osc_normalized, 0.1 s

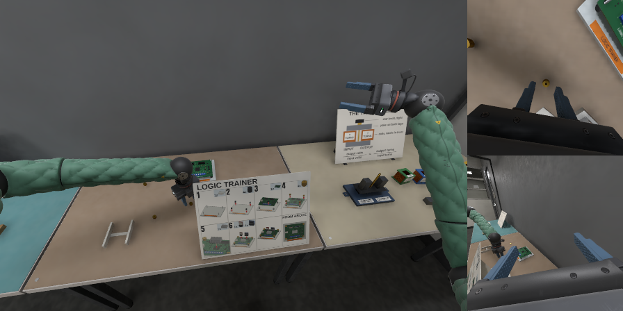R 794 -369 476, 46 89 -7, 87 -43 23, 110. L 633 221 40, 0 0 -100, 68 -73 0, 38. Base. Camera 147 2 766, 74 3 -67, 4 -100 0

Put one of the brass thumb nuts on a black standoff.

[0.000, 0.000, 0.000, 0.000, 0.000, 0.000, -1.00, -0.002, 0.001, -0.016, 0.000, 0.000, 0.000, 0.31, 0.000, 0.000, 0.000]
